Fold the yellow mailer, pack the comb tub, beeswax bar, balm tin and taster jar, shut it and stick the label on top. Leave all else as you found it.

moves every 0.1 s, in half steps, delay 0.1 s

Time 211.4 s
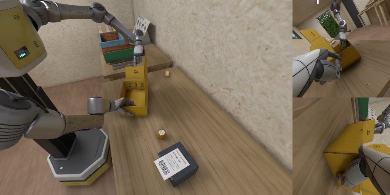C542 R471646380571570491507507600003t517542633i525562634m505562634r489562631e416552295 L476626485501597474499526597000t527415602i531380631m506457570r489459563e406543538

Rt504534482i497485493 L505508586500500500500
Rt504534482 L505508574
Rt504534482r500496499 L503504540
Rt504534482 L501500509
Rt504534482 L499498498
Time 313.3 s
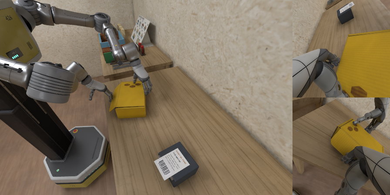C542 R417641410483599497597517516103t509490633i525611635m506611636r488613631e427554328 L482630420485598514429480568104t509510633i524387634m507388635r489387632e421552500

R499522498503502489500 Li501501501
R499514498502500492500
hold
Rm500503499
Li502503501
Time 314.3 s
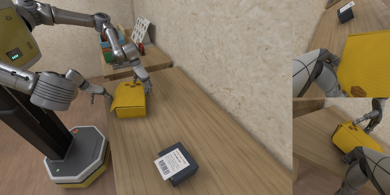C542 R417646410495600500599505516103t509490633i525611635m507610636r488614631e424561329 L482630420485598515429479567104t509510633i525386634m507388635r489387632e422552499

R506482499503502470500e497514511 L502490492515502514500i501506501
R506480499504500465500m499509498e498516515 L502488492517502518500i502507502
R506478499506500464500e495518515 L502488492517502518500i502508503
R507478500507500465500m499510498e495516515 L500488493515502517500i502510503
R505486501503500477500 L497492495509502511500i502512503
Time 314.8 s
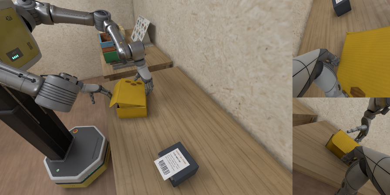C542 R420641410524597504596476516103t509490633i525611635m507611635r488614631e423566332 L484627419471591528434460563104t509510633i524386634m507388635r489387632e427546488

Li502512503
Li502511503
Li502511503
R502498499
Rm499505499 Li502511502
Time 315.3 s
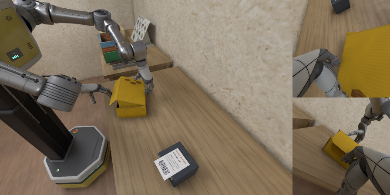C542 R420640410531595505594469516103t509490633i525611635m507614635r488614631e423568334 L484627419468590530435456562104t509510633i524391636m507388635r489387632e428545484

Li502509502
Rm499504499
hold
R512492500503498489500m499503499 L496494500506500506500
R522486498504496476500e497504495 L497492502512496512500i502507501
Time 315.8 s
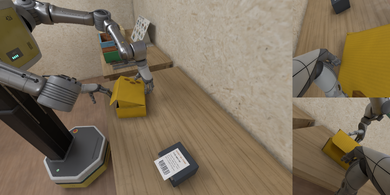C542 R421640410532595505593468516103t509490633i525611635m506614635r488614631e423568334 L484627419468589531435455562103t509510633i524393637m507388635r489387632e428545484

R529482499505498481500m500503500e493508481 L496492500509498511500i502506501
R532480499m500499501e497496476
R533482501m501496501e506480483
R536484502 Li500501500
R536488502 Li500501500
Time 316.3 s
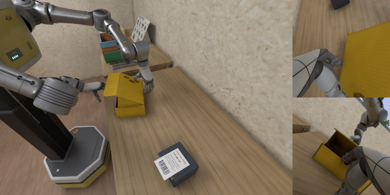C542 R430636410541591508589458516103t509490633i525611635m506613635r488614631e422567331 L483626419462586535437448558101t509510633i526398637m507388635r489387632e429544479

R535494500 Li500501500
R525496499499500498500 L496500500500500500500
Rm498512499
Rm498515499 Li502507502
Rm498518499 Li502509502
Rm498520498
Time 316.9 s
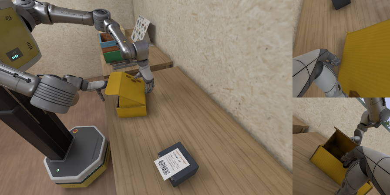C542 R435634410542591508589457517100t509490633i525611635m508602636r488614631e423563329 L484625419463586534436449558104t509510633i524392636m507388635r489387632e429544479

Rm497522498 Li502510502
R504500500m497523497
Rm500499500 Li501506501
Rm501491501
R484498500m501490502e502498503 Li501502501
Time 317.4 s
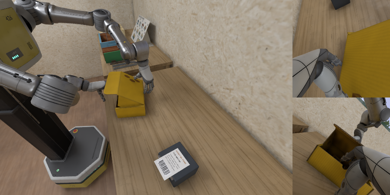C542 R436634410542591508589458516103t509490633i525611635m505621634r488614631e423563329 L484626419462586535437449558100t509510633i525400637m507388635r489387632e429544479

R467496499e499506505 Li500501500
R445494498e492520507
R428496497e487532510 Li500499500
R418486496e476550498 Li499500500
R415470498e456574482 Li499499500
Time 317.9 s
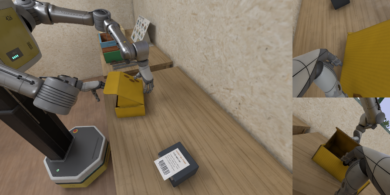C542 R426634410542591508589458516103t509490633i525611635m506613636r488614631e422568331 L483626419462586535437449558100t509510633i525400638m507388635r489387632e429544479

R429446498e453572472 Li499498499
R451424497e456558473 Li500493499
R473440498e470536481 Li501490498
R490474499e488514491 Li501492498
Li500496499
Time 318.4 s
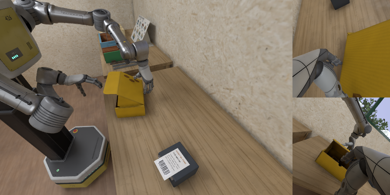C542 R410620409541591508589458516103t509490633i525611635m506613636r488614631e411584327 L483626419462586535437449558104t509510633i525392636m507388635r489387632e429544479

hold
hold
hold
L493496504499498498500
R498498501 L486498508
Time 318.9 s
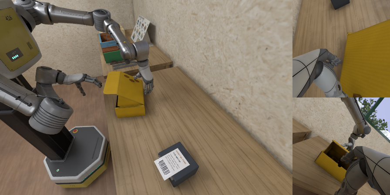C542 R410619409542591508589458516103t509490633i525611635m506613636r488614631e411585326 L483626419462586535437449558104t509510633i525388635m507388635r489387632e429544479

L484500508499498498500
L484500508498496497500
R499492498500498500500e499496487 L489502509492496491500
R501482495500494500500e497494476 L491506508486500485500
R511478496e493498469 L491508508485500483500
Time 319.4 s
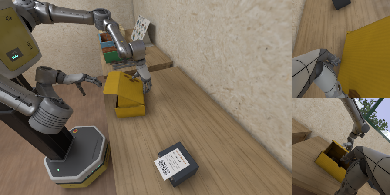C542 R410619409542591508589458517103t509490633i525611635m506613636r488614631e410584326 L481626421465588531433453558104t509510633i525388635m507388635r489387632e428544486

R526478496e488502468 L488510507484500484500
R547480497e492492463 L490510506485500486500
R565482496e508472463 L491510505487500487500
R578486498e519456465 L494510506487500487500
R586492500e521452469 L494510506488500488500
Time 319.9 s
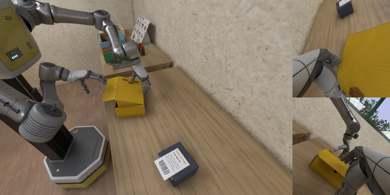C542 R420614408541591508589458519103t509490633i525611635m506613636r488614631e409582318 L479628422478596519428471563104t509511633i524387635m507388635r489387632e423548498

R589510500501500497500e515460475 L495506503492500491500
R583528502501500495500e509474483 L495506503t500498501
R559538502e499492491
R535540500503500493500e493506497
R514540501502500492500e491516501
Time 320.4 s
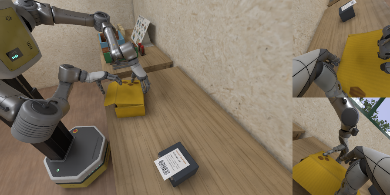C542 R442618408543590509588457519103t509490633i525611635m506613636r488614631e412574313 L479630422484598514426479564104t509511633i524387635m507388635r489387632e420551503

R504536502504500491500e489520502 L498500501500502500500
R503532501504500491500 L498498501501502502500i501501501
R504526500501500490500
R506520499501500490500 L497498499501500502500t500501500
R509514499502500492500 L497498499
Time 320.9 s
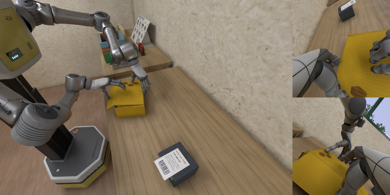C542 R445627408550586510584449518103t509489633i525611635m506613636r488614631e410579313 L479630422484598515427478564104t509509633i525387635m507388635r489387632e421551502

R513508502501500495500 L497498499501500502500i501502501
R514504501 L497498499504500502500
Rt500503501
Rt501505502 L497498499
R500498500t501506502
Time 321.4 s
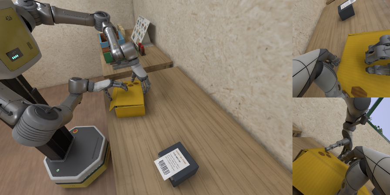C542 R448630408553584511583446517103t508486632i525611635m506613636r488614631e409580313 L479629422482597516427476564104t509510633i525387635m507388635r489387632e421550501

Rt501507502
hold
Rt501507502
hold
R502498499t501507502 L497498499
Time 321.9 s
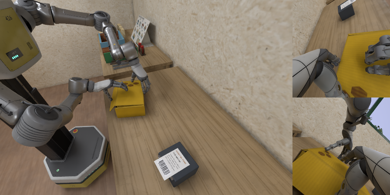C542 R448630408553584511583446517103t509488632i525611635m506613636r488614631e409580313 L479629422482597516427476564104t509510633i525387635m507388635r489387632e421550501

R507500500 L497496499502500503500
R513500502t501507502e508488502 L499494498504500507500i500503501
R515496502500498500500 L501494497506500506500
R517488501499498503500t501508502 L499494498506502506500
R516482500499500505500 L499494498507502508500
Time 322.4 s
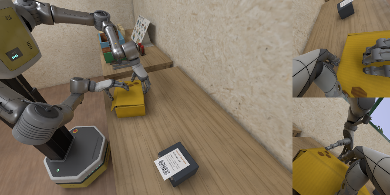C542 R451630409552585511583447518103t509488632i525611635m506613636r488614631e410579314 L479629422478596519427472562104t509510633i524387635m507388635r489387632e423548499

R517480501500500507500t501509503 L501494497507500508500i502504501
R518478503498500508500t501509502 L500494496508500509500
R517474501497500511500 L501492497509502511500
R517472501499500510500e520468498 L501492497509502511500
R514472501498500508500t501509503 L500492496508502509500
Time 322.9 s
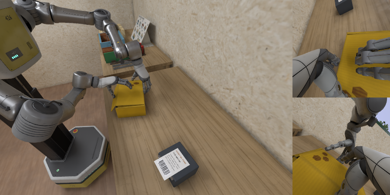C542 R455625409544589510587454518103t509490633i525611635m506613636r488614631e413573313 L480628422471592525430461560104t509510633i524387634m507388635r489387632e425546492

R510482501t501510503 L498492497506502506500
R503492501t501508502 Li502505502
Rt501507501
Rt501505501 Li503506502
Rt500503500 Li503507502
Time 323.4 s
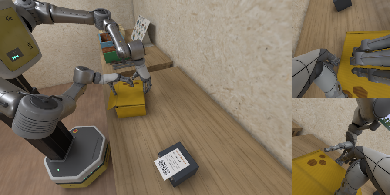C542 R457622409541591509589458519102t509494634i525611635m506613636r488614631e416569313 L480627421467590529432456559104t509510633i524387635m507388635r489387632e427545489

hold
Rt500502500
Rt500501500
R488498503501498497500 L494500501494500494500i502506501
R474498504501496495500 L491504505487500487500
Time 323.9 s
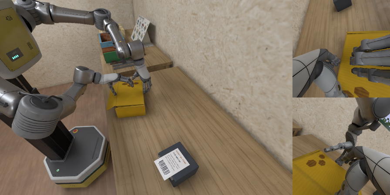C542 R456622409541591509589458519103t509492633i525611635m506613636r488614631e415570313 L480627421468591528431458559104t509510633i526391636m507388635r489387632e426545490

R457508502502496492500 L491508508485500483500i501505501e484512543
R446520500502498492500 L491508508484498481500i500505502
R450528498503500489500t500498500e480534502 L491508508484498481500i499505502
R460532496502500485500t499497500 L491508508485500483500i499504501
R479534496503500482500t499496500 L494506506489500490500i499503500
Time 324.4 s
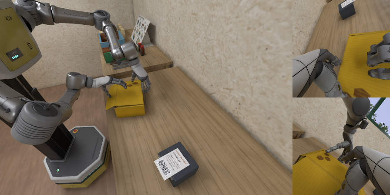C542 R445627409550586512584449520103t509492633i525611635m506613636r488614631e410578313 L479629423484598515425478563102t509510633i526396637m507388635r489387632e421550502

R496532498505500481500t500497499 L497504502i499499499
R503526498505500481500 L497500499i499495498
R506524499503500482500 Li500492498
R511524498504500484500e495512510 Li501491497
R513524499503500486500 Li501490497
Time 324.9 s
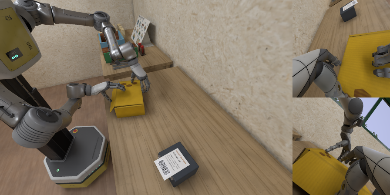C542 R445633409563576515574435517103t509489632i525611635m506613636r488614631e406584315 L479630423485598513425481563103t509510633i524394637m507388635r489387632e420551504

R516526500503500486500
R518526499503500486500 Li501493498
R517520497t500503500
Rt501505501 Li501497499
Rt501506502 Li501499500
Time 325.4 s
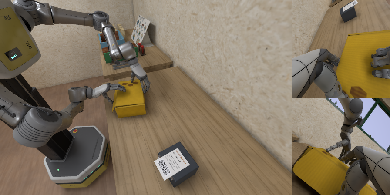C542 R446635409566573516571432517103t509489632i525611635m506613636r488614631e406586316 L479630423485598512425481563104t509510633i524385634m507388635r489387632e420551503

Rt501506502
Li502503501
Rt500503501
Li502505502
Li502505502
R508510498 Li502506502
R502510496 Li502507503
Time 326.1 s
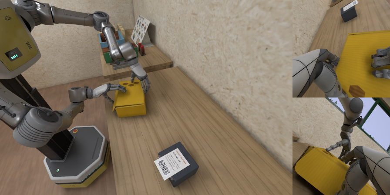C542 R447635409566573516571432516103t509492633i525611635m506613636r488614631e406586316 L479630423485598512424481563104t509510633i525383633m507388635r489387632e420551503

R501512497t500502500 Li501507503
R501512497 Li501508503
R503514498500500493500
R506514499
R509508499 Li502508502
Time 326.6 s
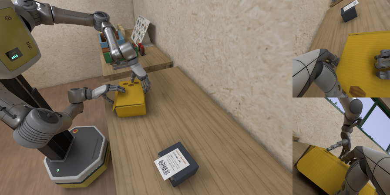C542 R445637409567572516571431517101t509494633i525611635m506613636r488614631e405587316 L479630423485598512424481563104t509510633i525386634m507388635r489387632e420551504

hold
hold
Li501503501
hold
hold
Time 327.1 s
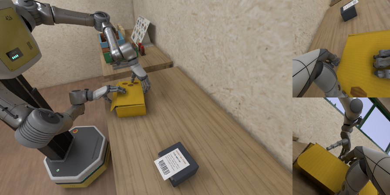C542 R446638409569571516569429516103t509493633i525612635m506613636r488614631e404588316 L479630423485598513424480562104t509510633i525389635m507388635r489387632e420551504

Ri500502499
Li502505501
hold
Li501506502
Ri500503499 Li501507502
Li501508502
Ri500504499 Li501508502
Li501507502
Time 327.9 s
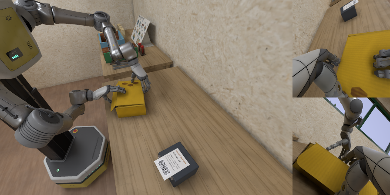C542 R446638409569571516569429516103t509493633i525612635m506613636r488614631e404588316 L479630423485598513424480562104t509510633i524391636m507388635r489387632e420551504

Ri500501500
Ri500499501 Li502507501
hold
Li502505501
Rm501499499
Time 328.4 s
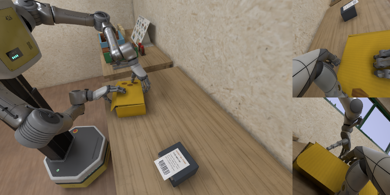C542 R446638409569571516569429516103t509493633i525613635m506613636r488614631e404588316 L479630423485598513424480562103t509510633i524394636m507388635r489387632e420551504

Li501505501
Li501506501
hold
Rm500500501
Li501506502
Li501507502
hold
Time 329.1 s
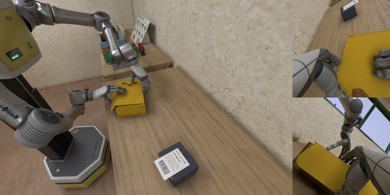C542 R446638409569571516569429516103t509493633i525613634m507613635r488614631e404588316 L479630423485598513424480563103t509510633i524394637m507388635r489387632e420551504

Rm499499500 Li502505501
Li502503500
Li502502500
Li502501500
hold
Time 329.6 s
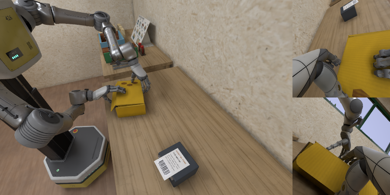C542 R446638409569571516569429516103t509493633i525613634m506613635r488614631e404588316 L479630423485598513424480562102t509510633i524395637m507388635r489387632e420551504

Rm500499500
hold
hold
Li501504501
hold
hold
Rm501499500 Li501505501
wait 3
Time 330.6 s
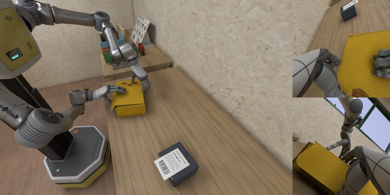C542 R446638409569571516569429516103t509493633i525613634m507613635r488614631e404588316 L479630423485598513425480563103t509510633i525395637m507388635r489387632e420551504

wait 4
Rm500498500
hold
Li500505501
hold
hold
hold
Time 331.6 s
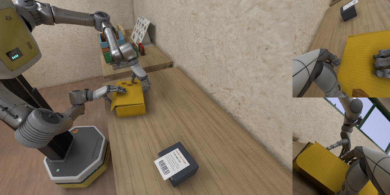C542 R446638409569571516569429516103t509493633i525613634m507613635r488614631e404588316 L479630423485598513425480563102t509510633i524395637m507388635r489387632e420551504

Rm499499501
hold
Li502504501
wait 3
Rm500498500
hold
hold
Li502504501
hold
Rm501499500
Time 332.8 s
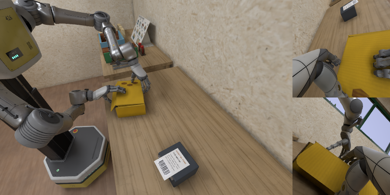C542 R446638409569571516569429516103t509493633i525613634m506613635r488614631e404588316 L479630423485598513425480563103t509510633i525395637m507388635r489387632e420551504

Li501503501
hold
Li501503500
Li501502500
Li502501500
hold
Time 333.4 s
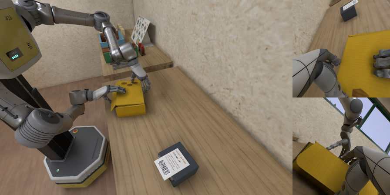C542 R446638409569571516569429516103t509493633i525613634m507613635r488614631e404588316 L479630423485598513425480563103t509510633i525394636m507388635r489387632e420551504

Rm500498500
R503498501501500497500 L497496499501500502500i501502500
R504496500501498497500 L497494499503500505500
R507490500501498497500m499499500 L497492499506500506500
R512484500 L499492498506500506500i501504501
R516478500500500504500m500501500e518478499 L501492497507502508500i501506502
R517474501498500508500 L501490497508502509500i501507502
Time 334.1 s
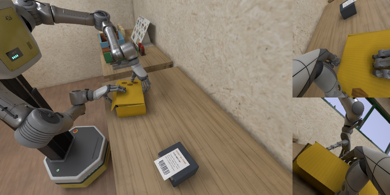C542 R448636409570569517567428516103t509493633i525613634m506612635r488614631e405587316 L479630423481597516425475561104t509510633i525392636m507388635r489387632e421549501

R520472502496500512500 L500490496508500509500
R519472500497500514500 L500490496509500511500
R515470502496500516500 L500490496509502511500i501506501
R515472502496500516500 L500490496508502509500
R512478500497500511500 L498492497506502506500
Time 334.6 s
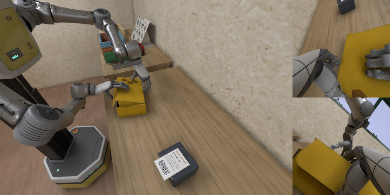C542 R452630410560579515577439519103t509493633i525613634m506613635r488614631e410579314 L480628423471593524428462558103t509510633i524394636m507388635r489387632e425545493

L496494498502502503500
hold
Li502506501
hold
hold
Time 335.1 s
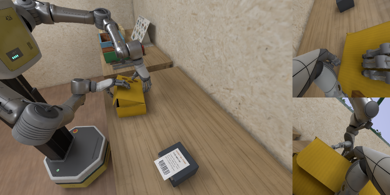C542 R453628409557581514579442519103t509493633i525613634m506613635r488614631e410578313 L480627423469591526429460558103t509510633i524394636m507388635r489387632e426545492

R501498502 Li501507502
hold
hold
Li502505501
hold
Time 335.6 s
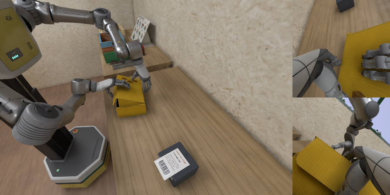C542 R453628409557581514579442519103t509493633i525613634m506613635r488614631e410578313 L480627423469592526429460558102t509510633i524396637m507388635r489387632e426545492

R500496500 Li502503500
Li502502500
Li502501500
hold
hold
hold
Li501503501
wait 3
Li501502500
hold
Li501501500
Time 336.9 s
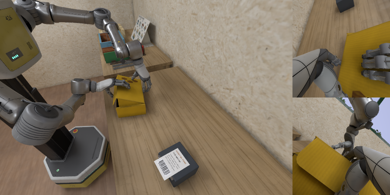C542 R453628409557581514579441519103t509493633i525613634m506613635r488614631e410578313 L480627423469591526429460558102t509510633i525395637m507388635r489387632e426545492

hold
hold
Li501502501
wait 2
Li501502500
Li501501500
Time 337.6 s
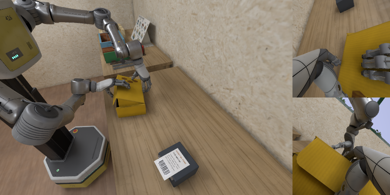C542 R453628409557581514579441519103t509493633i525613634m506613635r488614631e410578313 L480627423469592526429460558103t509510633i525395637m507388635r489387632e426544492

Li501500500
Li501500500
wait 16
Li500501500
hold
hold
Li501502500
hold
Li501503501
Li501505502
hold
Li501504501
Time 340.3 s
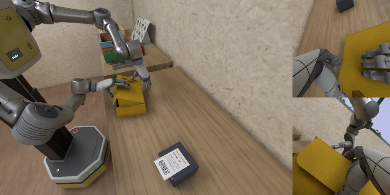C542 R453628409557581514579441519103t509493633i525613634m506613635r488614631e410578313 L480627423469592526429460558103t509510633i524394637m507388635r489387632e426544492

Li501503500
Li501502500
Li501501500
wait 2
Li501502501
Li501503501
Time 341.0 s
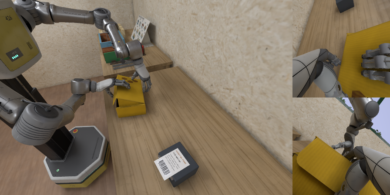C542 R453628409557581514579441519103t509493633i525613634m506613635r488614631e410578313 L480627423469592526429460558103t509510633i524394637m507388635r489387632e426544492

R501496502499498503500 L497496499501500502500
R504488502498496508500e516474495 L493496497503496505500
R509478504496494516500 L491494493508492509500i501502500
R514474503493494520500 L494492494509494511500i501502500
R515474502493498520500 L499492494510500513500
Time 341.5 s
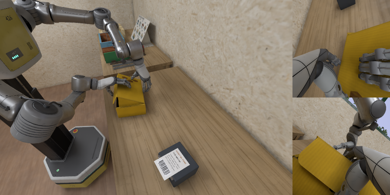C542 R454626410549586514583449523103t509493633i525613634m506613635r488614631e413574313 L480626422464589528429454554104t509510633i524393636m507388635r489387632e427544490

R516478504495500519500 L501492495509502511500
R521482504496500516500 L500492496508502509500i501505501
R525488503495500515500 L500492496506500510500i502505502
R526494505496500512500e517470509 L500494496505500509500i502506502
R525498503e512480509
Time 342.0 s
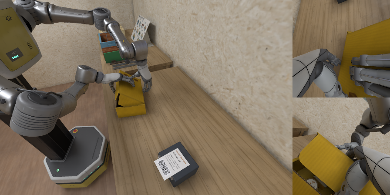C542 R459623411534593509590464525103t509493633i525613634m506613635r488614631e417566313 L480625421455583534434444549104t509510633i524392636m507388635r489387632e429543481

R520500502 L495496499501502502500
R510500501
Li502504501
Li502503500
hold
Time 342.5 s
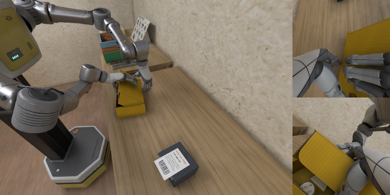C542 R462623411533594509590466525103t509493633i525613634m506613635r488614631e419563314 L480625421454582535435442549103t509510633i525393637m507388635r489387632e429542479

Li501502500
Li501503501
Li501505501
Li501505501
hold
Li501506502
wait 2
Li501506501
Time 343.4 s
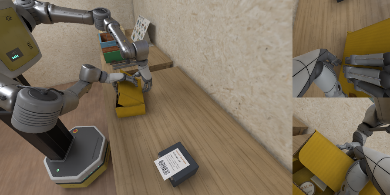C542 R462623411533594509590466525103t509493633i525613634m506613635r488614631e419563314 L480625421454582535435442549103t509510633i525394637m507388635r489387632e429542479

Li501505501
Li501503500
L496498500
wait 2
Li501505501
hold
Li501506502
hold
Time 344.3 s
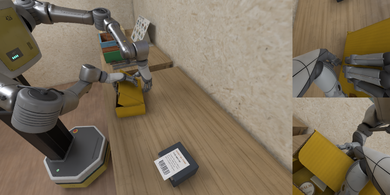C542 R462623411533594509590466525103t509493633i525613634m506613635r488614631e419563314 L480625421454582535435442549103t509510633i525394636m507388635r489387632e429542479

hold
Li501505501
Li501503500
Li501502500
Li501501500
hold
